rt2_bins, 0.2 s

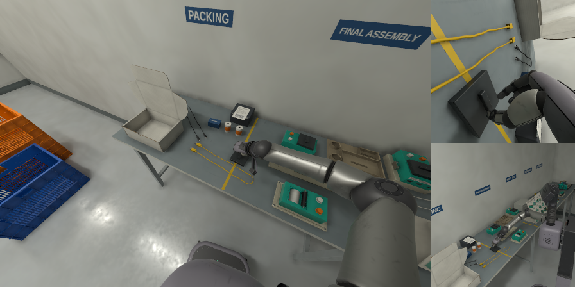R 563 27 43, 41 -11 -90, 25 97 0, 12, tips 13 22 104, 13 57 105, 5 36 62, -8 34 55. Base. Camera 125 22 621, 61 19 -77, 30 -95 0

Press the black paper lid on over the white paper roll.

0 128 128 120 128 128 128 215 128 128 128 128 128 128 128 128 128 128 128 128 128 128 128
